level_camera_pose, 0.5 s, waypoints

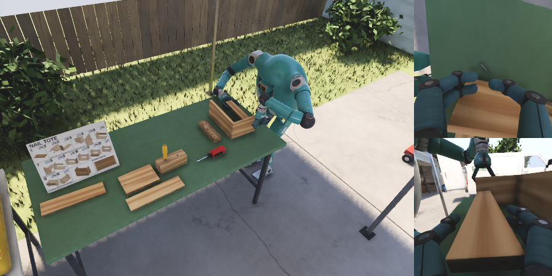R 271 1291 1753, 51 1 -86, -86 0 -51, 82, tips 0 -50 146, 12 49 147, -12 49 146. L 422 1260 1486, 0 100 0, -75 0 -67, 16, tips 0 17 129, 12 -16 130, -12 -16 130. Base. Camera 1359, 3 68 73, 100 -5 0
R568823688551501414414500449082t500500500i500500500m500500500 L605815621500600500425500433016t500500500i500500500m500500500 B500500500

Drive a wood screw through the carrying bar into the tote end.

Rm500501500 L605831621500600500425500433017
